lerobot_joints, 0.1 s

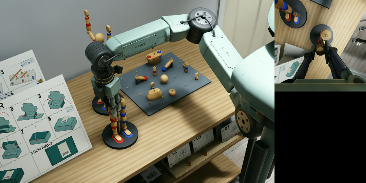R joints 15 112 -87 100 -71 94 155, 629 281 168, 4 -10 -99, -94 -35 0, 27. Torso joints 604. Base. Camera -206 700 1058, 63 -40 -66, -57 -82 -5
{"j1.pos": 14.8, "j2.pos": 111.8, "j3.pos": -87.3, "j4.pos": 100.0, "j5.pos": -70.9, "j6.pos": 94.2, "j7.pos": 154.8, "grip.pos": 22, "t1.pos": 603.9, "forward.pos": 0.0, "left.pos": 0.0, "turn_left.pos": 0.0}

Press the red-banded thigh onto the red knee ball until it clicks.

{"j1.pos": 14.8, "j2.pos": 111.8, "j3.pos": -87.3, "j4.pos": 99.9, "j5.pos": -70.9, "j6.pos": 94.2, "j7.pos": 154.7, "grip.pos": 0, "t1.pos": 603.9, "forward.pos": 0.0, "left.pos": 0.0, "turn_left.pos": 0.0}
